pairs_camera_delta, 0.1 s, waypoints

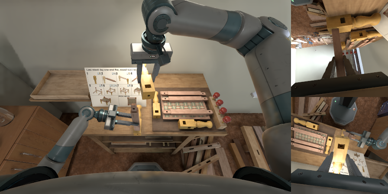R 3 -77 503, -11 46 88, -98 8 -16, 50. L -51 135 660, 94 20 28, 0 -81 58, 30. Base. Head 0 54. Camera 789, 0 -58 -81

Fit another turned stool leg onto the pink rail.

R: position x=-51 y=+29 z=-15 rotation rx=+1.1 ry=+6.4 rz=+3.3 grip=-10 | L: position x=-1 y=+0 z=+0 rotation rx=+0.3 ry=-0.6 rz=-0.3 grip=-29 | base forward=+0 left=+0 turn_left=+0.0 | head pan=-0.4 tilt=-0.3
